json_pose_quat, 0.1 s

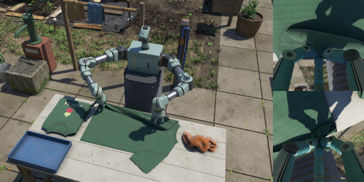R 457 -239 35, -38 0 -92, -80 -50 33, 3, tips 0 -8 146, 9 6 146, -7 5 146. L 538 237 76, -21 -1 -98, 45 -89 -9, 2, tips 0 11 142, 8 -4 142, -7 -3 141. Base. Camera 1781 409 1523, -71 -19 -68, -27 96 1
{"right": {"position": [0.457, -0.239, 0.035], "rotation": [0.099, 0.850, -0.489, -0.169], "gripper": 0.003, "thumb": [0.000, -0.008, 0.146], "index": [0.009, 0.006, 0.146], "middle": [-0.007, 0.005, 0.146]}, "left": {"position": [0.538, 0.237, 0.076], "rotation": [0.021, -0.966, -0.236, 0.104], "gripper": 0.002, "thumb": [0.000, 0.011, 0.142], "index": [0.008, -0.004, 0.142], "middle": [-0.007, -0.003, 0.141]}, "base": [0.000, 0.000, 0.000]}

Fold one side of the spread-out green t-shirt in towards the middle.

{"right": {"position": [0.465, -0.239, 0.031], "rotation": [0.105, 0.848, -0.487, -0.181], "gripper": 0.042, "thumb": [0.000, 0.023, 0.123], "index": [-0.027, -0.016, 0.110], "middle": [0.028, -0.016, 0.109]}, "left": {"position": [0.566, 0.238, 0.051], "gripper": 0.024, "thumb": [0.000, -0.012, 0.127], "index": [-0.020, 0.011, 0.117], "middle": [0.021, 0.012, 0.117]}}
